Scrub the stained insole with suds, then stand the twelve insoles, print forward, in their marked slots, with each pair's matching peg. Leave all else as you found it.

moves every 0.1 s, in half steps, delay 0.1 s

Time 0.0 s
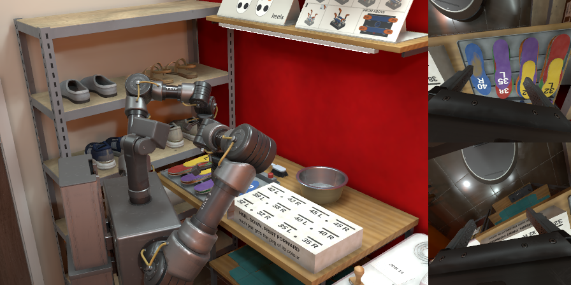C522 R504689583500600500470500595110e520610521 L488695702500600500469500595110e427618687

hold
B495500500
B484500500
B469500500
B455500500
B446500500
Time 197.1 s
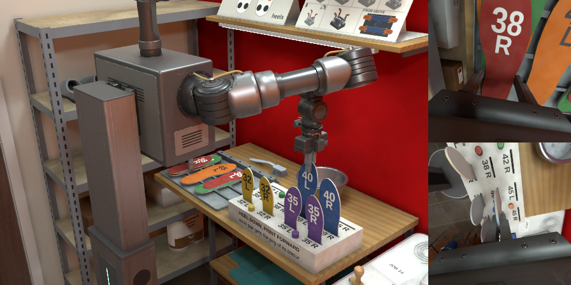C522 R576672611500600500581500559004e593572561 L463731751500600499555499416064e426614732

R500510500 L500498500500500500492
R498508499
hold
hold
hold
R501504498 L501490498
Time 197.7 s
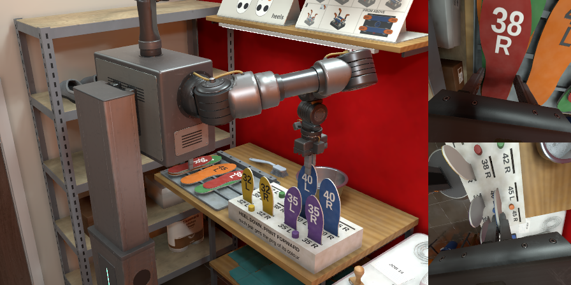C522 R576674611500600500581500559004e593574561 L463731751500600499555499416064e426614732

R501512498 L502480497501502498500
R501520498 L507466490502504497500
R501524498 L516458479502504494500
R500522500 L532450464501508488500
R498516499 L544450451502512484500
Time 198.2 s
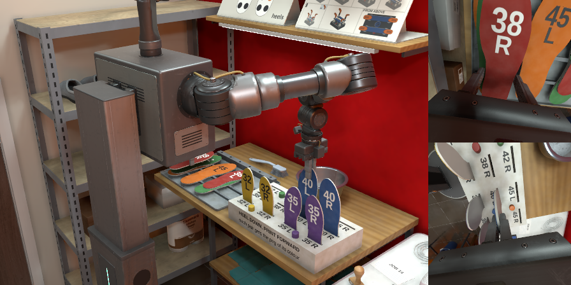C522 R576678610500600500581500559004e593576562 L465723748504600501552499415064e423609734

R500508500 L557454438504514478500
R500502500500500500522 L564458428504516475500e482484504
L567458423503518472500e490486503
R500496500 L565460426503518472500
R500488500 L561464431503518472500
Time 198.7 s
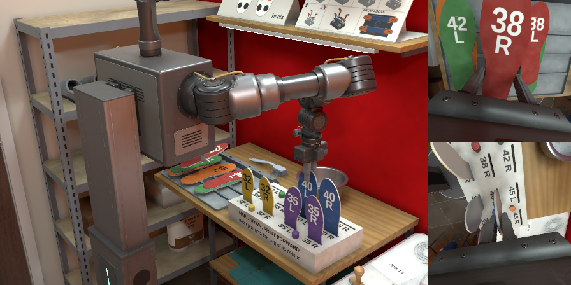C522 R576680610500600500581500559019e593578562 L481711730525597502538492408064e417604736

R500478500 L557468438505520474500
R498462503 L551470446506520472500
R494448508502502501506 L544472451504520471500
R487442520499508504500 L540474457504520468500
R477446538498514506500 L538476459504522468500
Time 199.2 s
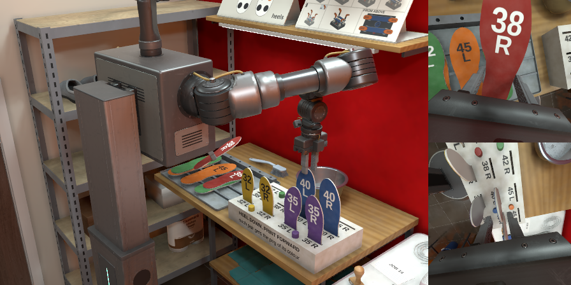C522 R575671612499600500581501558032e593573561 L495703715548588500519490402064e414605735

R467456560497520510500e483472550 L537478460506522469500
R460468577498526513500 L536478462504520471500e489520494
R453476590496530515500 L536476462504520471500e492520494
R448480593498532516500 L537474458506520469500e493524492
R447482595498532516500 L535474456504520468500e496526492
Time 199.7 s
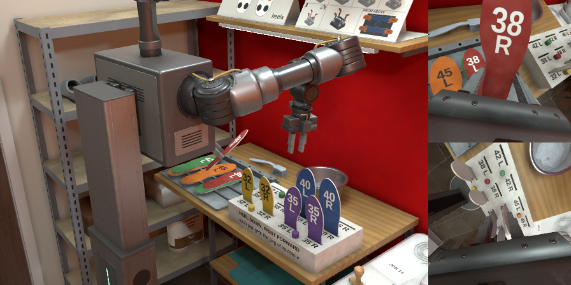C522 R565661630488599499592511539032e588567574 L505697705570572492497493400064e410610734

R448480596498532516500 L535474456504520468500
R448480596498532516500 L533474460506520469500
R447482598497532518500 L533474460506520469500
R448482596498532516500 L529478464505518474500
R447480598498534516500 L524482468504516478500
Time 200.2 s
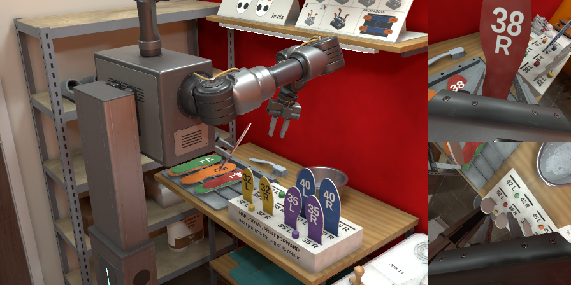C522 R551656656473596502596526510032e579570594 L514690694584550481478501403064e410617732

R448480596498532516500 L517486478502510484500
R451480593498532516500 L512490484500506490500
R455484584499528514500 L504496491501504496500
R462486571499524512500
R473490550500518507500
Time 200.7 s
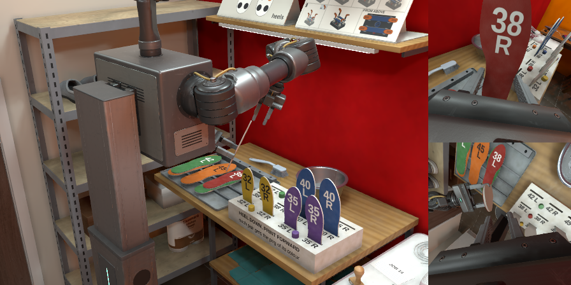C522 R538651680461592509590540482032e566574611 L518687689587542476471505405064e412621731

R483492532501512506500
R494496515
hold
hold
R500500500
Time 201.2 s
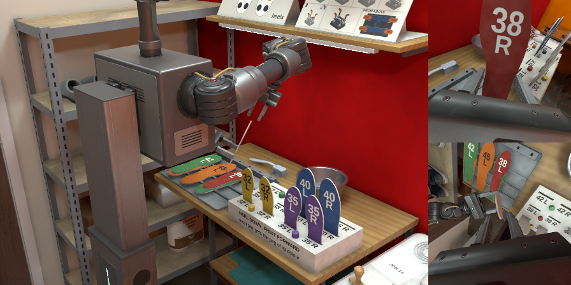C522 R535650686459590511587543475032e560576616 L518687689587542476471505405064e412621731

hold
R497504500
R494510501
R492518501
R488524503
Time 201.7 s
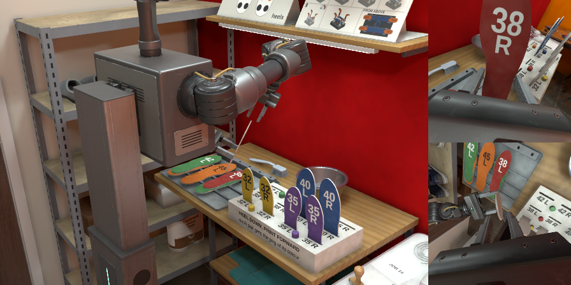C522 R534651687459591511587543476032e560576616 L518687689587542476471505405064e412621731

R485532504
R482536504
R482534504
R485528504
R490522503
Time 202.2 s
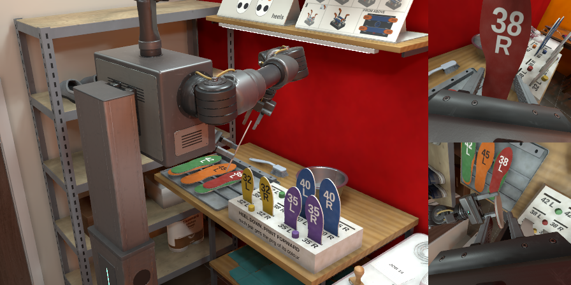C522 R530659688459591511587543476032e559582618 L518687689587542476471505405064e412621731

R494512501
R497506500
hold
R500500500500500500468
hold
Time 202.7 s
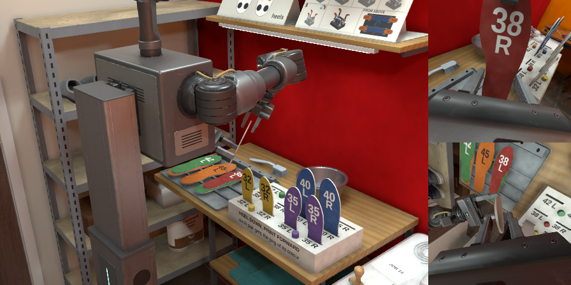C522 R529662688459591511587543476032e558584619 L518687689587542476471505405064e412621731

hold
hold
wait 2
L500500500500500500518
hold
hold
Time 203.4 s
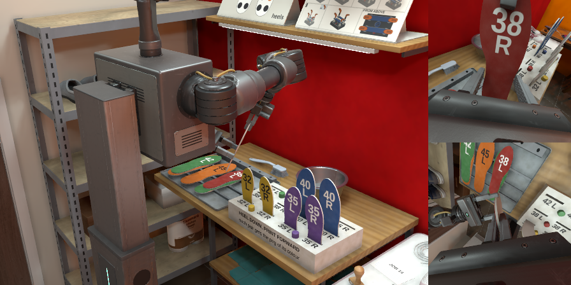C522 R529662688459591511587542476004e558584619 L518687689587542476471505405064e412621731

hold
hold
hold
L498498499
L492496501
R500500497 L484492505499498502495
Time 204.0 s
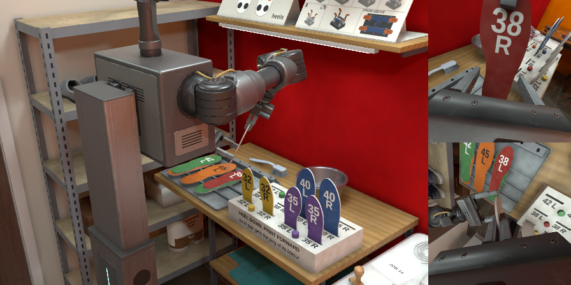C522 R529662688459591511587542476004e558584619 L517687689587542476471505405082e412621731

R502498491501496498500 L476494512498496506500
R508498483501492496500 L472500517497492510500
R518496469502486491500 L476510519497486518500
R524496455503480490500 L482516521495482524500
R530496443502472487500 L490522523494480528500
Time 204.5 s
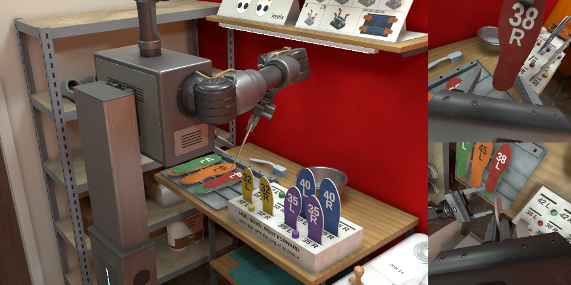C522 R531662683463592509591539483004e560583617 L511688694584550481478500402077e407617731

R535496434501468486500 L494528521494478528500e526480509
R537494430502468484500 L496532522493476530500e534484508
R536494432502468484500 L493532522493476530500e535486506
R537494430502466484500 L493530522493476530500
R537494430502466484500 L493528522494478531500
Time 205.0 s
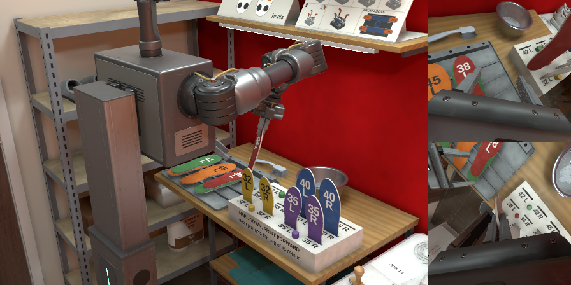C522 R540661668473596503596527508004e570576607 L510695699573568493498491400077e413613733

R536494432502468484500 L493530522494478531500
R536494432502468484500 L492530521493478530500
R539494432502466484500 L493530520493476530500
R537494433502468484500e520468460 L493528520494476531500
R535496436502470484500e517468460 L491528518493478532500
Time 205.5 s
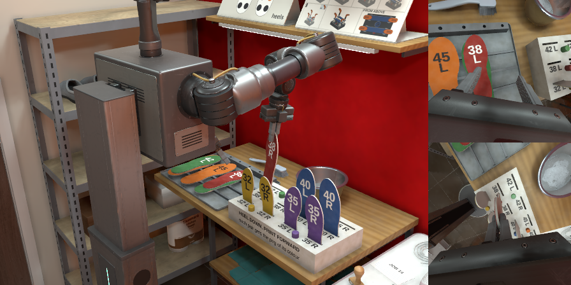C522 R549659650487599500592512538004e577568596 L508703705553585501522487403077e425610734

R532500441502472484500 L490528520492478531500
R525508454501478488500 L490528520493476530500
R518512469500484493500 L493526520494476531500
R510518483501490496500 L491528518494478531500
R506522492500496497500 L491528518493478530500
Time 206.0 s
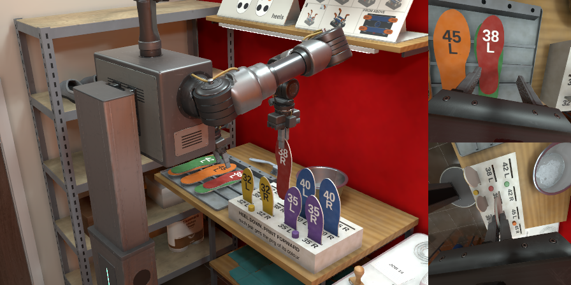C522 R557661636500600500581500559004e582563587 L505711711525597503547491412077e440608732

R501518498 L490530517494478528500
R497512500 L491534516494480525500
L492536511496486519500
L495532506498490513500
L498528503498494509500
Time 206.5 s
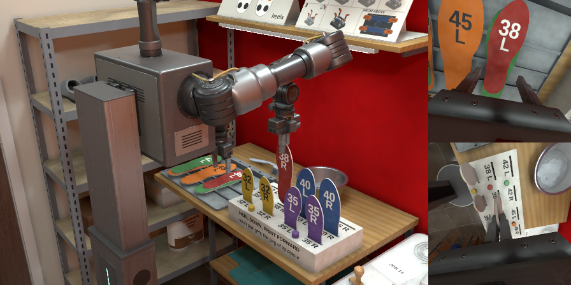C522 R558664635501600500581500559004e582566587 L503720715503600500562498422077e453612726

R500500500 L499522502
L499512502
L500504500
hold
hold
hold
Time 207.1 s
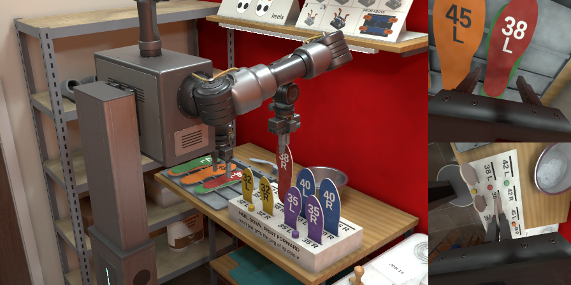C522 R558664635500600500581500559004e582566588 L503723715500600500563499423077e456615724

R501502498 L500502500
R501506498 L500506500
R500510497 L500510500
R498510499 L500512500502500501500
R500510500 L500512500
R500510500 L500510500
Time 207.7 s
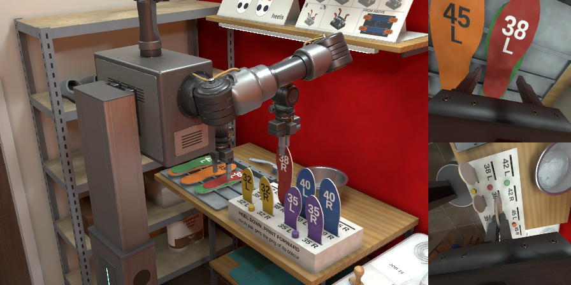C522 R558666635500600500581500559004e582567588 L503725715500600500564500423077e456617723

R500510500 L499510502
R500510500 L499512502
R501510498 L499512502
R501510498 L498512499
R500510500 L498512499
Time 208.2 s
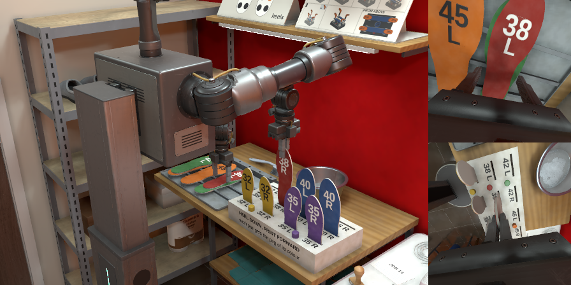C522 R558669635500600500581500559004e583570588 L503729715500600500564500423077e457619722

R500510500 L500510500
R500510500 L500510500
R498510499 L500510500
R498512499 L500510500
R500512500
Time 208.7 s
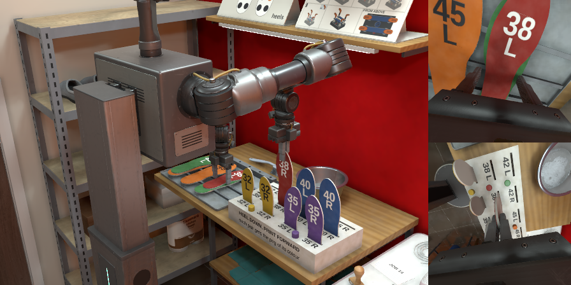C522 R558672635501600500581500559004e583572589 L503732715500600500564500423077e457621721

R500510500 L498500499500500500480
R500510500 L500498500
R500510500 L500500500
R500510500
R500510500
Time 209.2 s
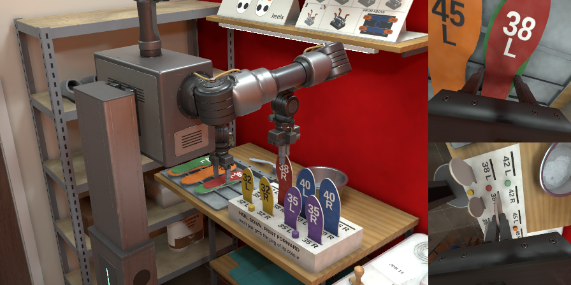C522 R558675635500600500581500559004e583574589 L503732715500600500564500423065e457621721

R498510499
R498508499 L498500499500500500491
R500504500
L500500500
hold
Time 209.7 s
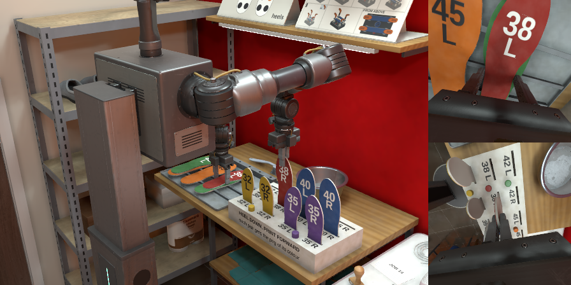C522 R558677635500600500581500559004e583576590 L502732715500600500564500423064e457621721

hold
R500506500 L500490500
R500512500 L501478498
R498520499 L502466497501502496500
R498524499 L505458494502506491500
R498522499 L509454492504510485500e474464525
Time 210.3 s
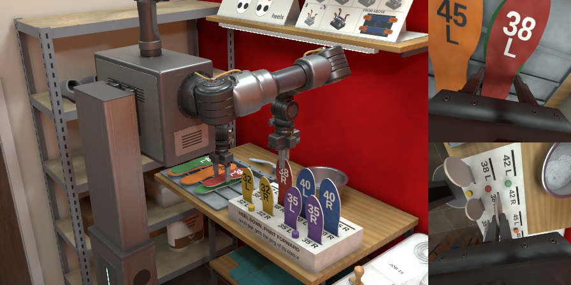C522 R558679635500600500581500559004e583578590 L503729715500600500563500423064e456619722

R500516500 L512456487503514480500
L513462482504518475500
R499502502500500500522 L514466481504520471500
R497500500 L516466479504522468500
R498498499 L516468479505522466500
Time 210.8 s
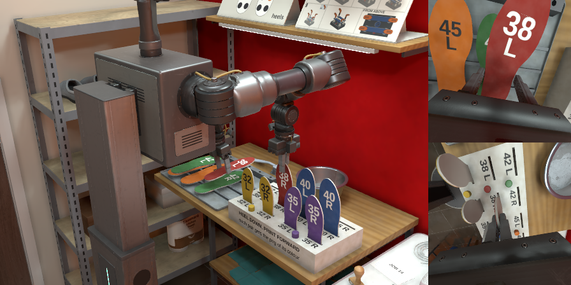C522 R558683635500600500581500559004e583580591 L506717711520598503551492414064e446612729

R498490499 L516468479506522469500
R500478500 L517468478506522469500
R499462502 L517468478504522468500
R499448504500502500506 L514468478504522468500
R493442512499506504500 L514466478504520468500
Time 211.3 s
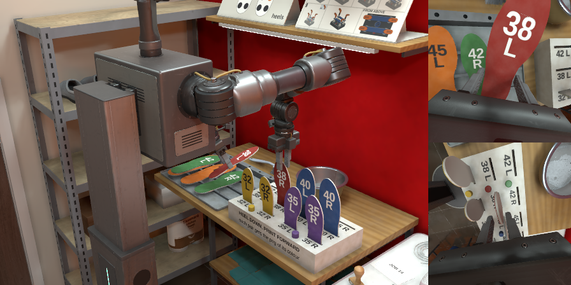C522 R557680635500600500581500559026e583577590 L510709706545589501531485406064e432612732

R486442525500514507500e491460506 L515464476505522466500
R482454537497520510500 L515466476504522468500
R477464548498526513500 L514466478506522469500
R472472557496530515500 L512466477506522469500
R470476560498530516500 L515466476504520468500
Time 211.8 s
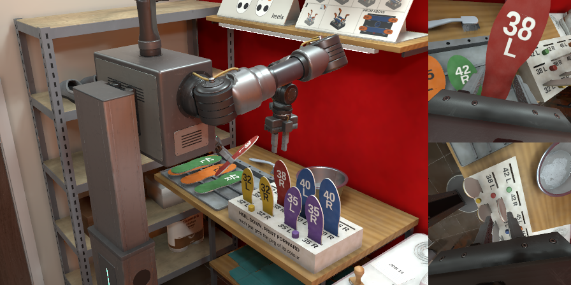C522 R554665643493600499588506547032e580569592 L514699699570571492505485401064e420615733

R470478560497532518500 L514466475504520468500
R469478562497534518500 L511466476506522469500
R469476562498534516500 L511468478504520471500
R471476563498532516500 L509472482504516475500e494508498
R471476563498532516500 L505480486503512482500
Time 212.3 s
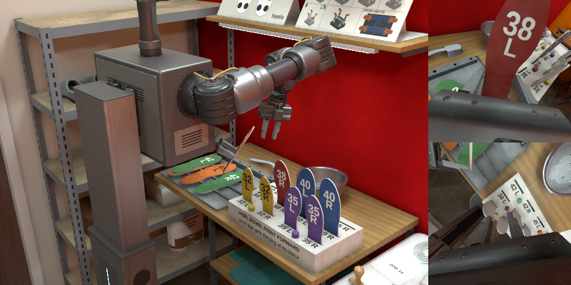C522 R546659659478598501596521518032e574572601 L518691693584550480482491402064e414619731

R471478563498532516500 L504488491501508488500
R471476563498532516500 L501494496
R472476561498532516500 L500498497
R475480554499528514500
R478484546499524512500
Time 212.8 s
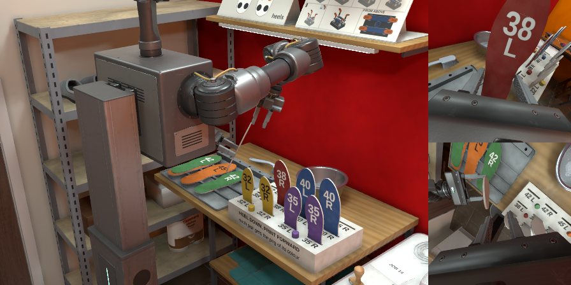C522 R538653676465593507593536489032e567574610 L518687691587543476476495403064e413619731

R485488534498518509500
R490492520500510507500
R496496509500506503500
R498498503
hold
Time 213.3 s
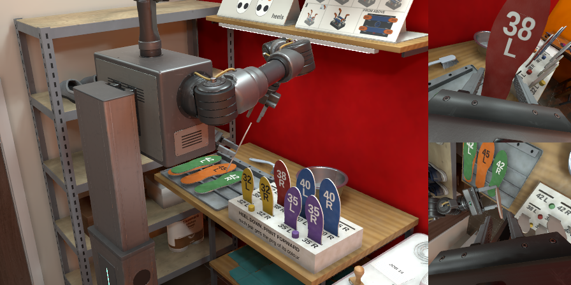C522 R534650684459591511587542476032e563576614 L518688691587543476476494403064e413620731

hold
R497506500
R494516501
R490528503
R486538505
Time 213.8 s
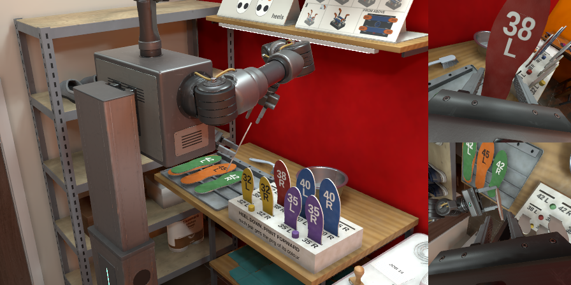C522 R533652684459591511587542476032e563577614 L518688691587543476476494403064e413620731

R484544505
R484542505
R486532505
R490520503
hold
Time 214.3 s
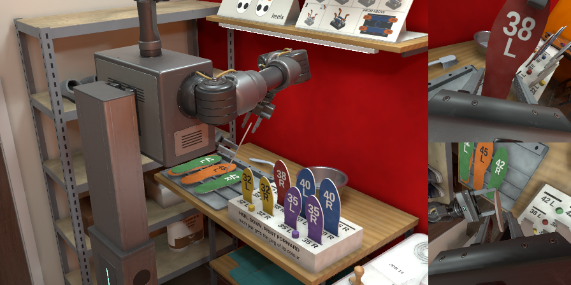C522 R529662686459591511587542476032e561584617 L518688691587543476476494403064e413620731

hold
R501500498
R501500498500500500468
R500500500
hold
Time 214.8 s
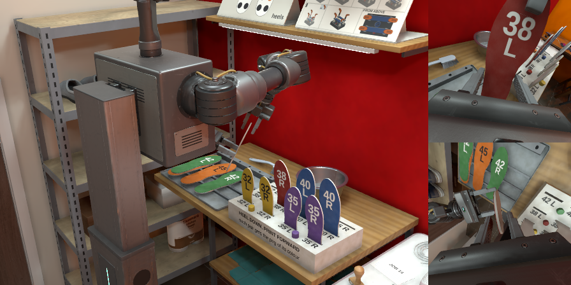C522 R529663686459591511587542476032e560585617 L518688691587543476476494403064e413620731

hold
hold
hold
L500500500500500500518
hold
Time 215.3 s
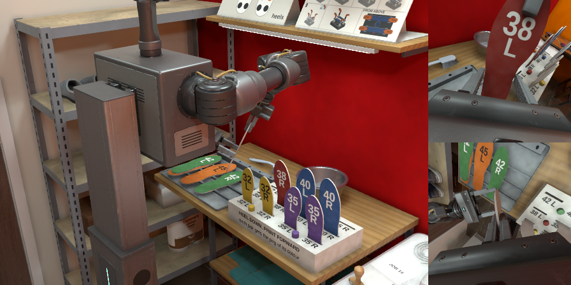C522 R529663686459591511587542476004e560585617 L518688691587543476476494403064e413620731

hold
hold
L494496501
L488494503
R501500496500498500500 L478494509500498503508
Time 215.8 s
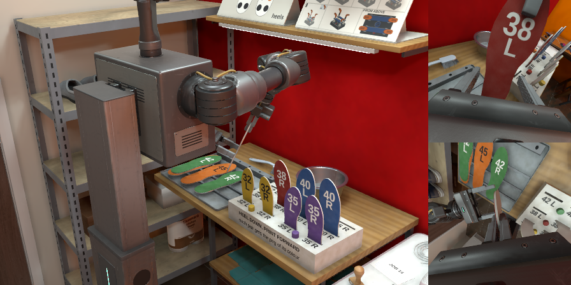C522 R529663686460591511587542476004e560585617 L518687692587543476476494403082e413619731

R502498491501494498500 L471496516498494509500
R505498486502488494500 L465502524498490513500
R508496479502482491500 L466512529496486519500
R512494471502476487500 L468520533496484525500
R515494466504470485500 L474526535496482529500
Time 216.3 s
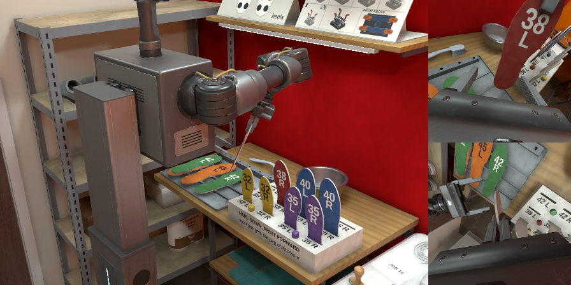C522 R530662682463593508591538485004e561583616 L510688697583552482485490402090e406615732

R516494462502466484500 L475530536496480529500
R517494460502466484500 L476530535494478531500
R516494462502468484500 L476530535494478531500e521476508
R516492462502468484500 L476530535496480529500
R516492462503466482500 L475530536496480529500
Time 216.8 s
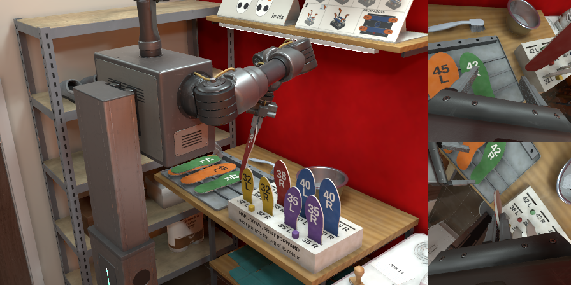C522 R534661672476597502596524515004e564575613 L503696707569572493507484402090e408610734

R518494463505466484500 L474530535494480531500
R515494464504466485500 L474530535494480531500
R516494462502468484500 L474530535494480531500
R516494465502468484500 L472530537494478531500
R517496468502470484500e500468490 L471530536494478531500
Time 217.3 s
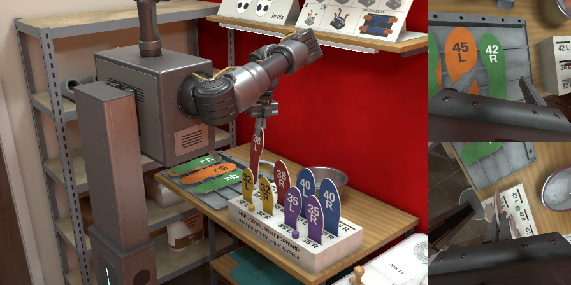C522 R539659663491600500589508544004e566568610 L496704716548588500530484406090e414606735

R514502471501476488500 L470530537497480530500
R511510476502482491500 L470530537497480530500
R510518480501490496500 L471530536494480531500
R510520487500496497500 L471528536494480531500e551498496
R508520493 L472530534496480529500e550504493
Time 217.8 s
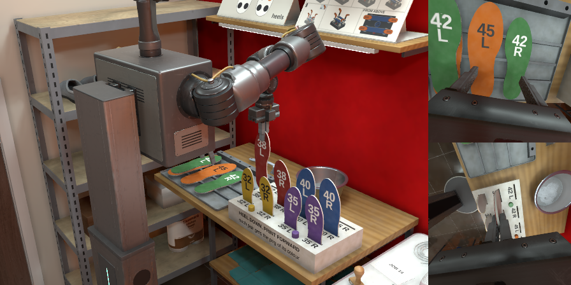C522 R542661656499600500581500559004e567564607 L488712725524597502549490414090e425605735

R504514495 L474532531495482526500e550512490
R501508496 L478536523496486522500
L484536518498490516500
L489532512500494510500
L494524505501496506500
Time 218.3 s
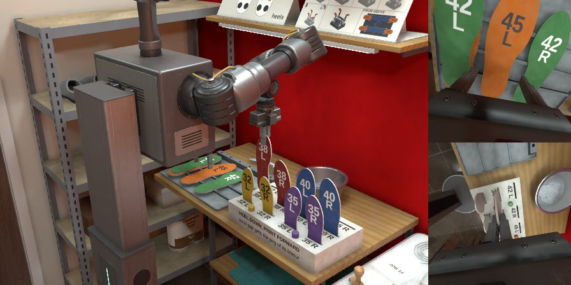C522 R543664655500600500581500559004e568566607 L482722733502600500563499423090e436608733

L499516502
hold
hold
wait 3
R500502500 L500502500
R502506501 L498506499
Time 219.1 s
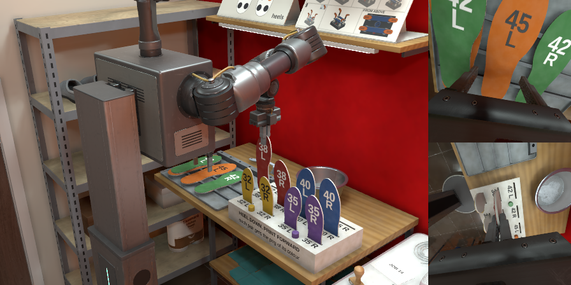C522 R543664655500600500581500559004e568566607 L482724734500600500564500423090e438611731

R502510501 L500510497
R500510500 L500510500
R500510500 L500510500
R501510498 L498510499
R501510498 L500510497
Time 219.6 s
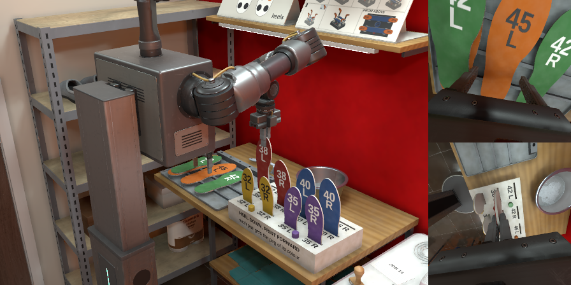C522 R543667655500600500581500559004e568568607 L482727734500600500564500423090e439612731

R498512499 L500510500
R498512499 L500510500
R500510500 L498510499
R500510500 L498508499
R500510500 L500508500
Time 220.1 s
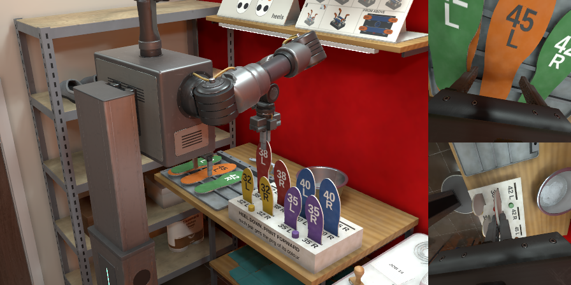C522 R543669655500600500581500559004e568570608 L481729733500600500564500423090e439614730

R500510500 L500510500
R500510500 L500510500
R500512500 L500510500
R500510500 L501510498
R500510500 L500508497
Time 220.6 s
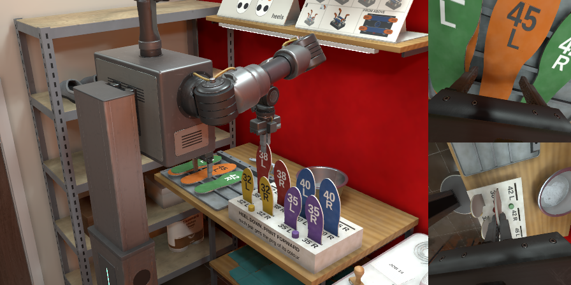C522 R543672655500600500581500559004e568572608 L481732733500600500564500423090e440616729

R500510500
R498510499 L500500500500500500480
R498510499
R501510498
R501510498
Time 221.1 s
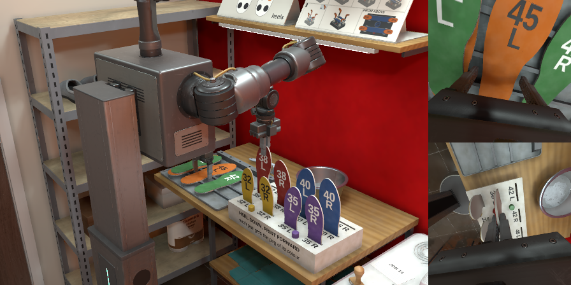C522 R543675655500600500581500559004e568574609 L481733733500600500564500423088e440617729

R500508500
hold
L500500500500500500492
hold
hold
R501506498 L500488500
